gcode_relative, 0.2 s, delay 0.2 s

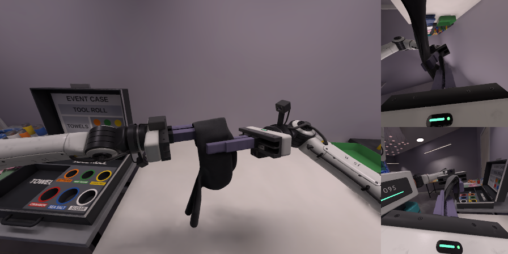R 405 22 1197, -43 90 0, 85 40 -34, 4. L 450 19 1222, 42 -91 0, 91 42 -2, 4. Base. Head 12 30. Camera 158 19 1393, 85 18 -50, 21 -98 0

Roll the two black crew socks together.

T1 G91 G1 X3.2 Y-4.3 Z-0.8 A0.3 B-1.4 C-0.5 S28.0
T2 G91 G1 X0.0 Y0.0 Z0.0 A0.0 B0.0 C0.0 S0.5
